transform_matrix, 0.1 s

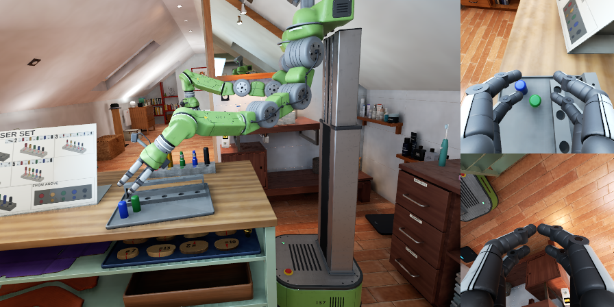R 646 -197 175, -1 -11 -99, 94 -33 3, 0, tips 18 -8 146, 18 8 147, -18 20 147, -18 -20 147. L 678 573 101, 73 16 -67, 22 -98 0, 45, tips 18 30 147, 18 -30 147, -18 -30 147, -18 30 147. Base. Camera 284 1288 369, 10 -96 -25, -99 -9 -7
right matrix: 0.336 0.942 -0.006 0.646 0.936 -0.335 -0.107 -0.197 -0.103 0.030 -0.994 0.175; gripper: 0.000; thumb: 0.018 -0.008 0.146; index: 0.018 0.008 0.147; middle: -0.018 0.020 0.147; ring: -0.018 -0.020 0.147
left matrix: 0.654 0.216 0.725 0.678 0.148 -0.976 0.157 0.573 0.742 0.005 -0.670 0.101; gripper: 0.045; thumb: 0.018 0.030 0.147; index: 0.018 -0.030 0.147; middle: -0.018 -0.030 0.147; ring: -0.018 0.030 0.147
base: 0.000 0.000 0.000

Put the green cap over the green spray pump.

right matrix: 0.336 0.942 -0.007 0.646 0.936 -0.335 -0.106 -0.198 -0.102 0.029 -0.994 0.175; middle: -0.018 0.020 0.148
left matrix: 0.652 0.233 0.722 0.677 0.161 -0.972 0.169 0.576 0.741 0.006 -0.671 0.088; thumb: 0.018 0.031 0.147; index: 0.018 -0.031 0.147
